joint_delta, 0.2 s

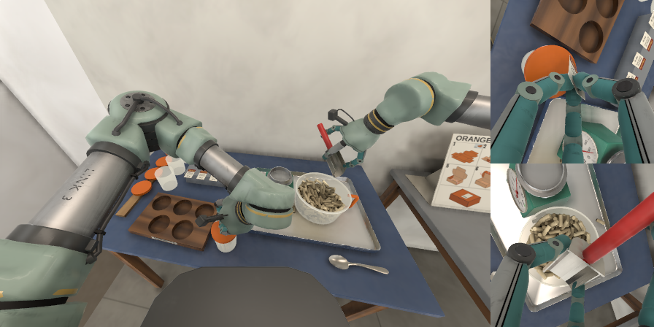R joints 120 59 -111 107 -98 74 -98, 534 -274 1046, 36 30 -89, 55 -83 -6, 88, tips 0 -11 147, 67 41 145, -54 42 145. L joints 104 1 -105 127 -140 133 125, 370 60 941, 37 44 -82, 53 63 57, 0, tips 0 10 145, 4 -1 145, -7 -2 145. Torso joints 325. Base. Head 0 40. Camera 111 -2 1369, 76 0 -65, 0 -100 0

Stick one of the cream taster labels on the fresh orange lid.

R500500500500500500500485t500522486i499490502m505479502 L480497487497484494515500t500492496i487506492m513506492 B500500500 E500500
